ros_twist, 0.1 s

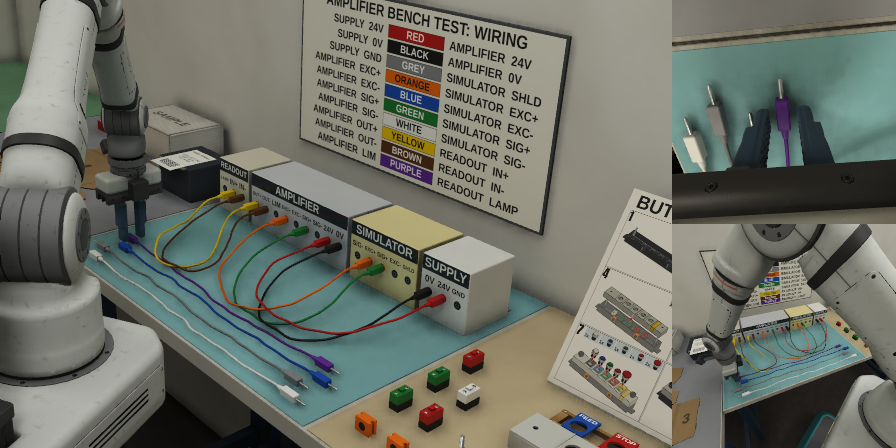R 565 202 20, 0 0 -100, 88 -47 0, 24. Base. Camera -719 -658 700, 86 31 -40, 35 -94 4

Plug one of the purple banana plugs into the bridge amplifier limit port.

twist: {linear: {x: 0.000, y: 0.000, z: 0.000}, angular: {x: 0.00, y: 0.00, z: 0.00}}
gripper: {position: 0.024}
cmd_vel: {linear: {x: 0.000, y: 0.000}, angular: {z: 0.00}}
